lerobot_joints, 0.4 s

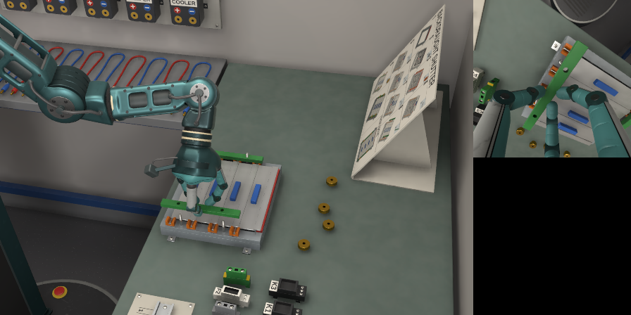R joints -25 32 63 -40 -103 -82, 523 128 97, 0 0 -100, -18 98 0, 18, tips 0 -20 152, 14 8 150, -14 8 150. Torso joints 829. Base. Camera 994 -666 1022, -33 68 -66, 91 40 -4
{"j1.pos": -24.7, "j2.pos": 31.6, "j3.pos": 63.2, "j4.pos": -39.8, "j5.pos": -102.8, "j6.pos": -81.9, "grip.pos": 12, "thumb_x.pos": 0.0, "thumb_y.pos": -20.5, "thumb_z.pos": 151.6, "index_x.pos": 13.9, "index_y.pos": 8.0, "index_z.pos": 150.0, "middle_x.pos": -13.9, "middle_y.pos": 8.0, "middle_z.pos": 150.2, "t1.pos": 828.6, "forward.pos": 0.0, "left.pos": 0.0, "turn_left.pos": 0.0}

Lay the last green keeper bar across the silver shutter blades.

{"j1.pos": -25.9, "j2.pos": 33.2, "j3.pos": 55.6, "j4.pos": -42.3, "j5.pos": -99.5, "j6.pos": -77.5, "grip.pos": 2, "thumb_x.pos": 0.0, "thumb_y.pos": -13.9, "thumb_z.pos": 148.7, "index_x.pos": 9.7, "index_y.pos": 5.5, "index_z.pos": 147.9, "middle_x.pos": -8.8, "middle_y.pos": 5.5, "middle_z.pos": 147.8, "t1.pos": 828.6, "forward.pos": 0.0, "left.pos": 0.0, "turn_left.pos": 0.0}
